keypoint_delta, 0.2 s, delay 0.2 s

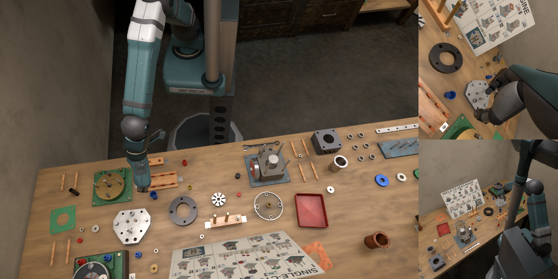R -239 823 302, -32 94 11, 23 19 -95, 22, tips 15 21 124, 15 73 125, 6 43 75. Base. Camera 1014, -1 87 49, 100 1 0

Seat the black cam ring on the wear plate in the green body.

R500500500498499504500501495t500500500i500500500m500500500 B582507609
